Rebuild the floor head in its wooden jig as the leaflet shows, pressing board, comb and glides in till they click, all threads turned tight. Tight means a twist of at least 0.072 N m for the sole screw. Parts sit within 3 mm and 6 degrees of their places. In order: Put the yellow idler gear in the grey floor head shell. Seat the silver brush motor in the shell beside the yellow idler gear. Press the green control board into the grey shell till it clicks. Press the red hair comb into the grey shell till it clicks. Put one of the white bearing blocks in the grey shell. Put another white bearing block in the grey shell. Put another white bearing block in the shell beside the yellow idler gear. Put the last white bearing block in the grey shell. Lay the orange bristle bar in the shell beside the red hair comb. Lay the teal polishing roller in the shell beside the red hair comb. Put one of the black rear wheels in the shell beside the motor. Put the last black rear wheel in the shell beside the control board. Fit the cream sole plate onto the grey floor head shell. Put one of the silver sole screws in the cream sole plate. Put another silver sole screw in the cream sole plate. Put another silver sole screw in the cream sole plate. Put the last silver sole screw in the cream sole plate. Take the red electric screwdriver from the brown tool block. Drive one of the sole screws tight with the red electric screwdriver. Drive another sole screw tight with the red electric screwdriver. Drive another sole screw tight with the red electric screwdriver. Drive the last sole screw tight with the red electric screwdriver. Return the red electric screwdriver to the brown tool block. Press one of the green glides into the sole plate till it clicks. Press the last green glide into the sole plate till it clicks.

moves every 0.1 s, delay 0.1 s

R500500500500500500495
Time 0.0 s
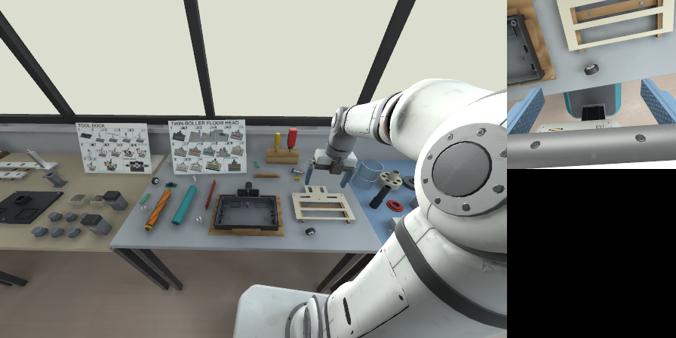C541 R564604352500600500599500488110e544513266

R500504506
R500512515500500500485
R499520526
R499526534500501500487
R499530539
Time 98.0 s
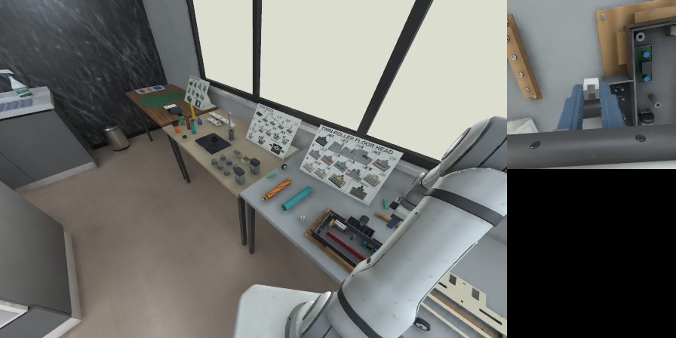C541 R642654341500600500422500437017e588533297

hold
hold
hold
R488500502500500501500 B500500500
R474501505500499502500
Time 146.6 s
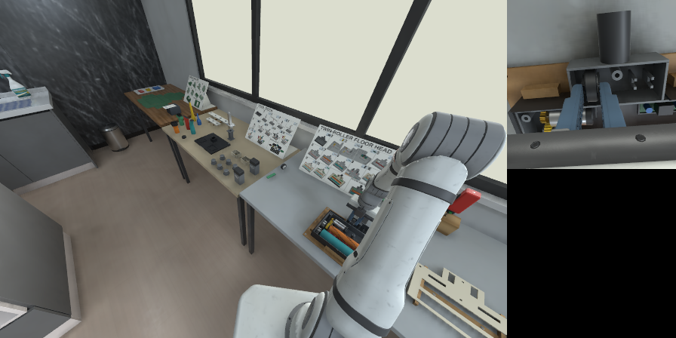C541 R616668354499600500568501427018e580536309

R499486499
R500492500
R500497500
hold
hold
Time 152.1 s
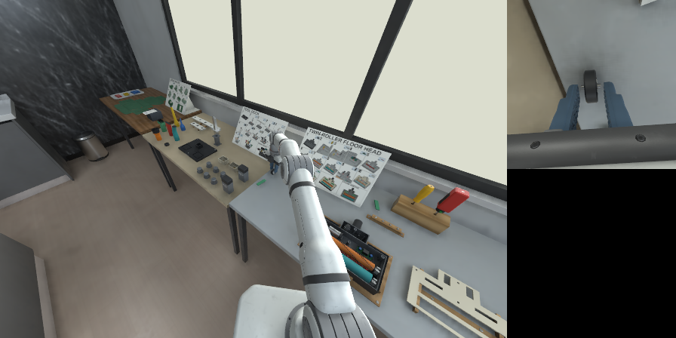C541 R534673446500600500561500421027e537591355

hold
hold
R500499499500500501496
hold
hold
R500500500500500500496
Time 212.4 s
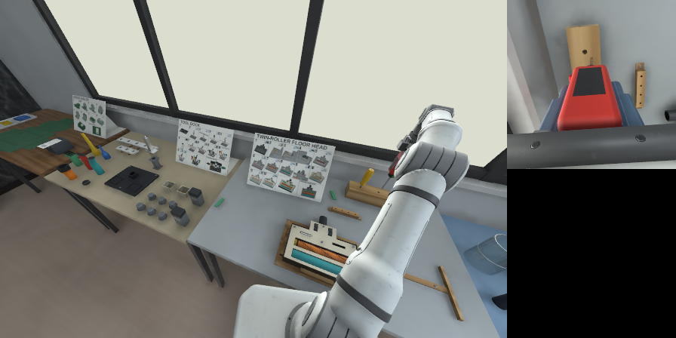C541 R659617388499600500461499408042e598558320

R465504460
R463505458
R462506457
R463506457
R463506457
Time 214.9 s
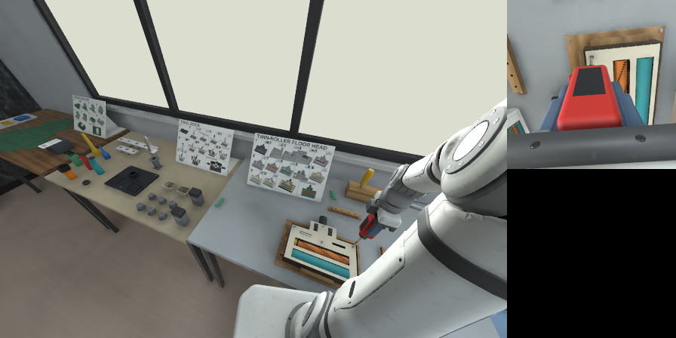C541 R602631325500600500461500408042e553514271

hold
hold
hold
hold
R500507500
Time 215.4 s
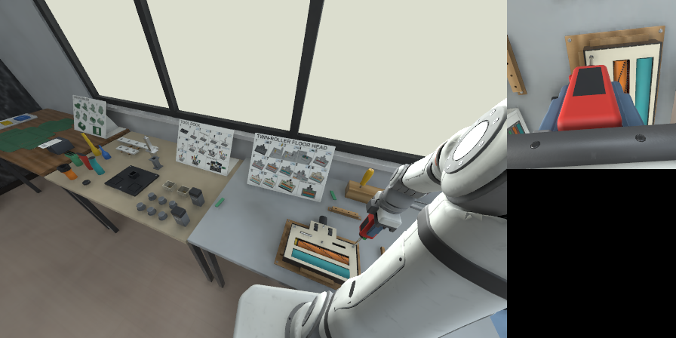C541 R602631325500600500462500408042e554514271

hold
hold
hold
hold
hold
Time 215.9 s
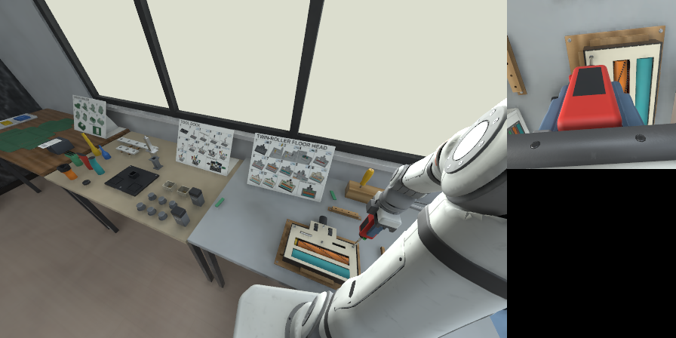C541 R602632325500600501462500408042e554514271

hold
hold
R500506501
hold
R500506500
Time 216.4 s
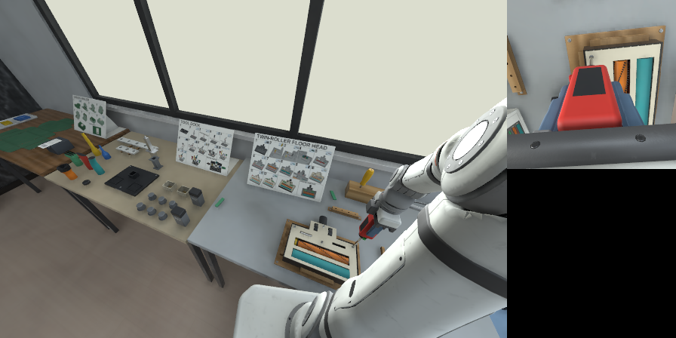C541 R602632325500600500461500408042e554514271

hold
hold
R500506501
hold
hold
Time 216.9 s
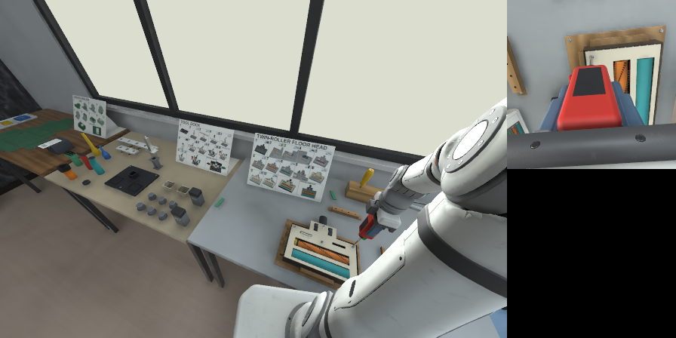C541 R602632325500600500461500408042e554514271

R500506500
hold
hold
hold
hold
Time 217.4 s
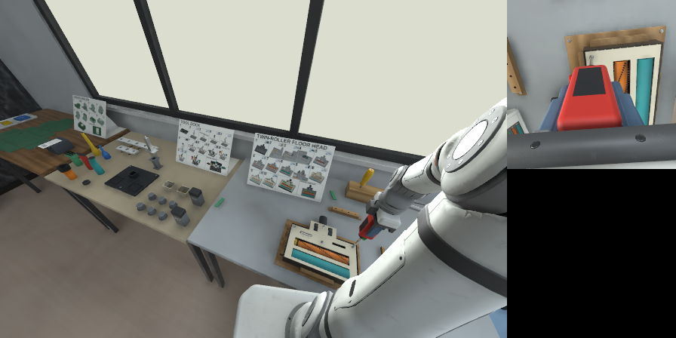C541 R602632325500600500462500408042e554514271

hold
R500506500
hold
hold
hold
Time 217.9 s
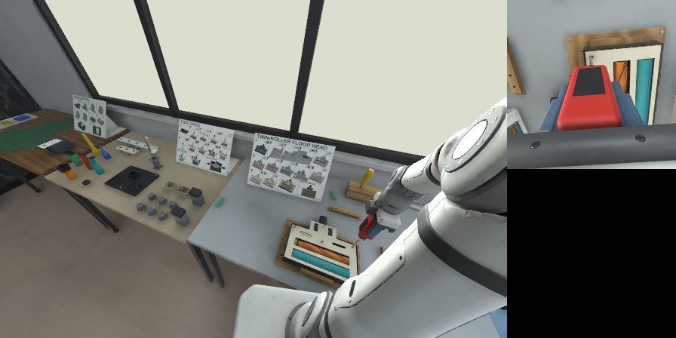C541 R602633325500600500463500407042e554514271

hold
hold
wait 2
R500503500500502501500
R500500500500500500500
R500499500500498500500
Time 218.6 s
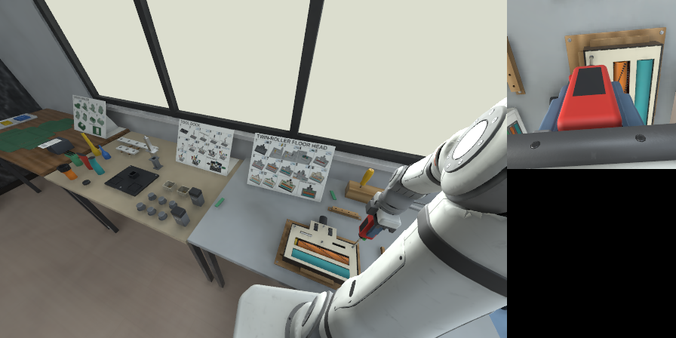C541 R602632325500600500463500407042e554514271

R500498500500496500500
R500496500500496500500
R498493500500497500500
R491487501
R482482503
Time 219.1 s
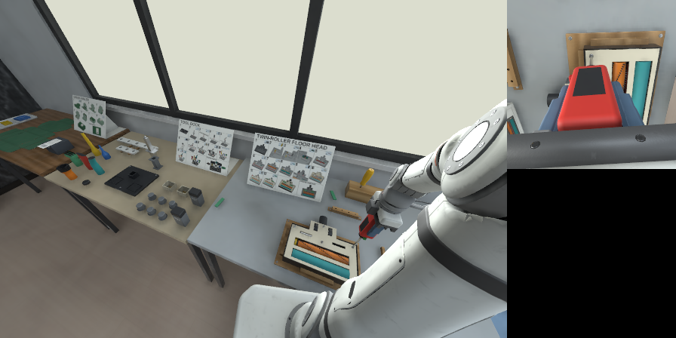C541 R601631325500600500469500405042e553514270

R466485505
R452493507
R449499507500500501500
R455500506
R466500505
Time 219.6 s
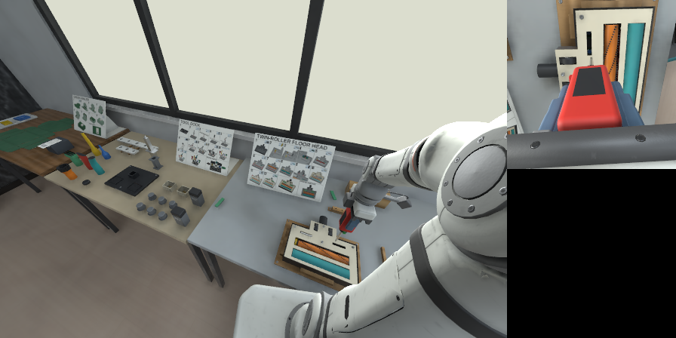C541 R580626328500600500469500405042e545513262

R477501503
R488501501
hold
hold
hold
R500505502
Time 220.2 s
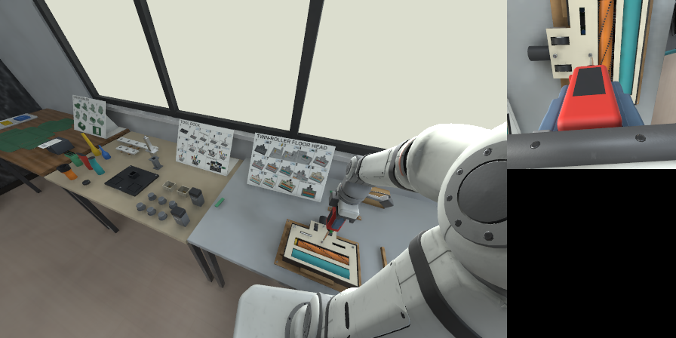C541 R572627330499600500469500405042e543513260

R500510503
R500511503
R500508501
R500507499
R500507500
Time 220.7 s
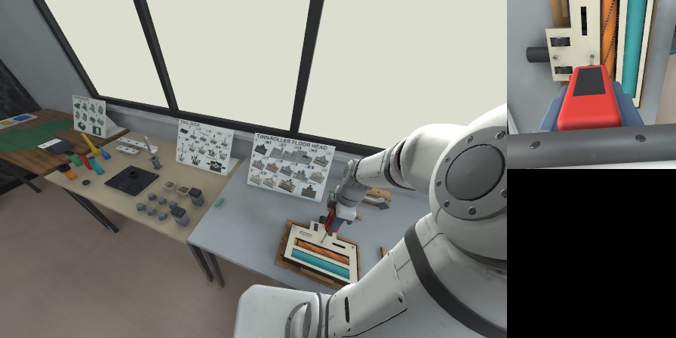C541 R572631330500600500469499405042e545513264

R500508500
hold
hold
hold
hold
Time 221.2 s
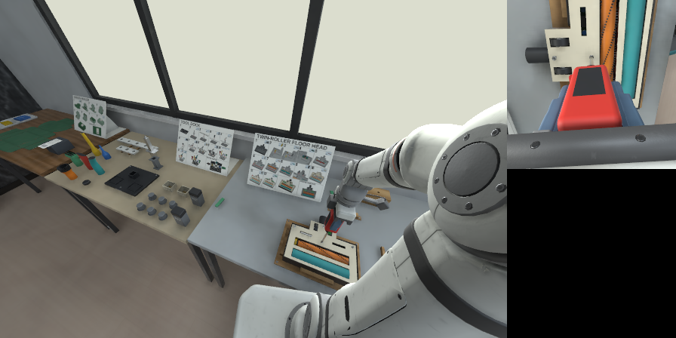C541 R572631331500600500469500405042e545513265

R500508500
hold
hold
R500508501
hold
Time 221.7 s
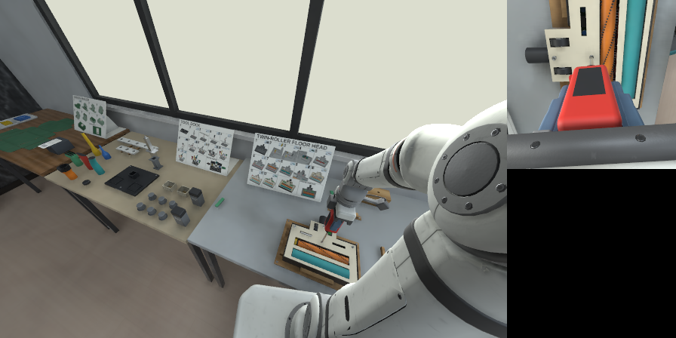C541 R572631331499600500469500405042e545513265

R500508500
hold
hold
hold
R500508501
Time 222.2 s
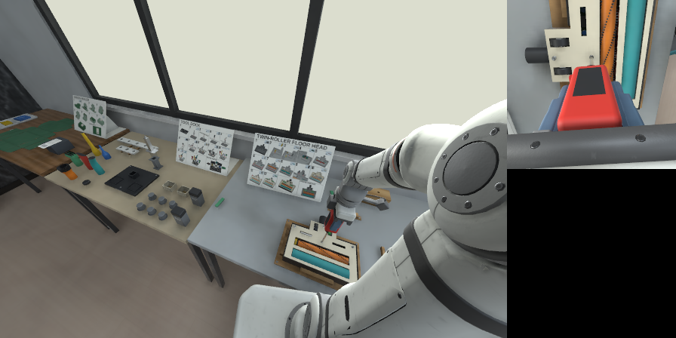C541 R572632331499600500469500405042e545513265

hold
hold
R500508500
hold
hold
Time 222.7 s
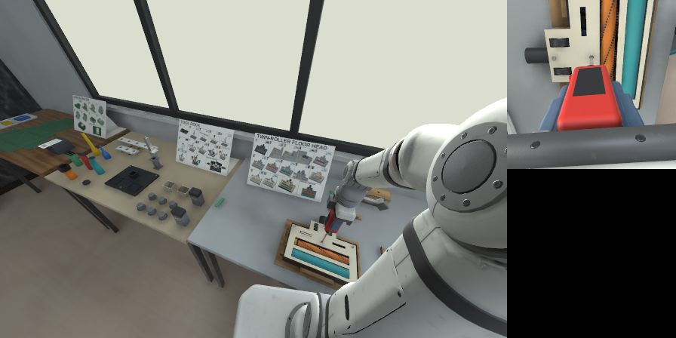C541 R572632331499600500469499405042e545513265

hold
hold
hold
hold
R500508500
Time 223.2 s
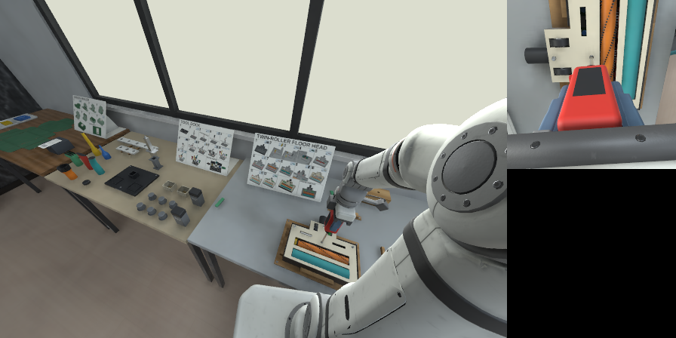C541 R572632331499600500469500405042e545513265

hold
hold
hold
hold
hold
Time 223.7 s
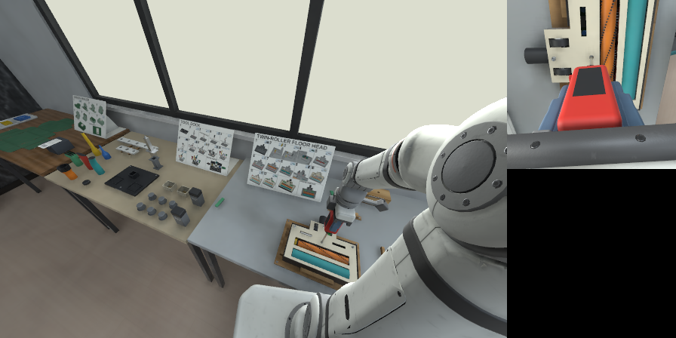C541 R572633331499600500469500405042e545513265

hold
hold
hold
hold
hold
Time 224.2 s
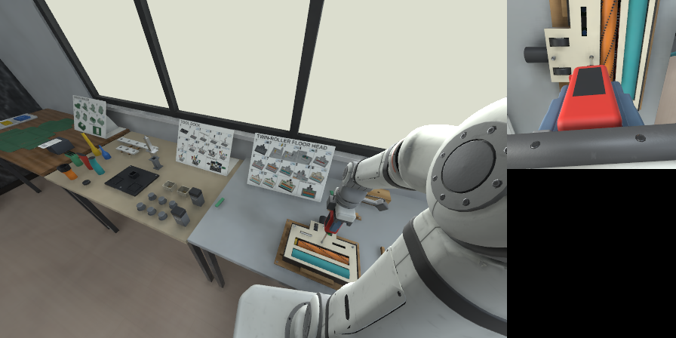C541 R572633331500600500471500404042e545513265

hold
R500503501501502500500
R500501501501501500500
R500500501501498500500
R500499501501495500500
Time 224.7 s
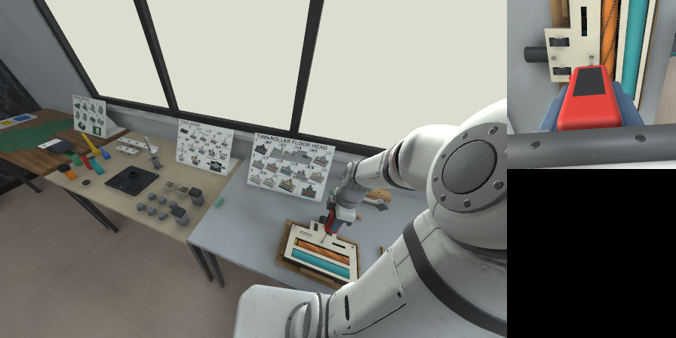C541 R572632330500600500471500404042e545513265

R500497501
R500494501501498500500
R501488504
R504484509
R508487520
